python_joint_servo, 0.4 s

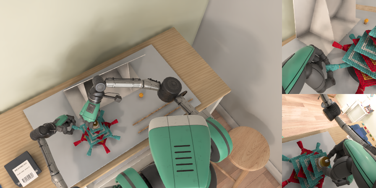R joints 106 -1 -77 64 117 -82 -55, 462 170 978, 1 -1 -100, -53 85 -1, 12, tips 15 29 124, 15 68 125, 7 43 74, -10 41 66, -22 39 60. L joints 50 46 -20 81 96 -86 -16, 543 247 843, -37 -43 -82, -77 64 1, 6, tips 17 -30 108, 18 -57 110, 6 -45 63, -10 -43 55, -22 -42 51. Torso joints 168. Base. Camera -45 374 2261, 35 -33 -88, -57 -82 8
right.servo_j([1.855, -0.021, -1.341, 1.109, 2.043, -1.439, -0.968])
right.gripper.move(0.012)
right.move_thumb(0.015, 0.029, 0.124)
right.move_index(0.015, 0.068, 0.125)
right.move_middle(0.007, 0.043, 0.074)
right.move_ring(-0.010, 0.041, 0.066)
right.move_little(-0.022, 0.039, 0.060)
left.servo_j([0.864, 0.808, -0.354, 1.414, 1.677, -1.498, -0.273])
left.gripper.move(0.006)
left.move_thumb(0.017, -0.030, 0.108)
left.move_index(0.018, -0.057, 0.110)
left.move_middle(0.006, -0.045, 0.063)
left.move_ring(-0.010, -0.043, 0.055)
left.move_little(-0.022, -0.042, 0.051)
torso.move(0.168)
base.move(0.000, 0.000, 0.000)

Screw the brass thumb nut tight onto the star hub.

right.servo_j([2.069, 0.204, -1.587, 1.591, 1.750, -0.975, 0.126])
right.gripper.move(0.000)
right.move_thumb(0.017, 0.049, 0.117)
right.move_index(0.018, 0.045, 0.118)
right.move_middle(0.007, 0.043, 0.070)
right.move_ring(-0.010, 0.041, 0.062)
right.move_little(-0.020, 0.040, 0.055)
left.servo_j([0.860, 0.810, -0.353, 1.416, 1.678, -1.498, -0.275])
left.gripper.move(0.000)
left.move_thumb(0.016, -0.036, 0.102)
left.move_index(0.022, -0.040, 0.099)
left.move_ring(-0.010, -0.044, 0.055)
left.move_little(-0.021, -0.041, 0.051)
